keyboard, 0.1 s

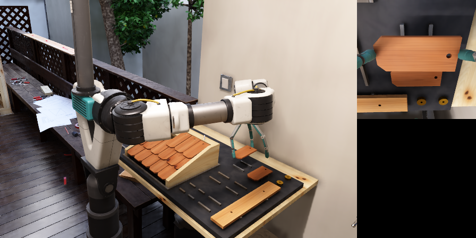R 346 645 1160, 19 96 -19, 97 -15 19, 147, tips 0 -77 200, 67 39 199, -75 43 199. Base. Camera 764, 1 39 92, 100 -3 0

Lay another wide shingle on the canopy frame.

> a2 r12 w1 x15
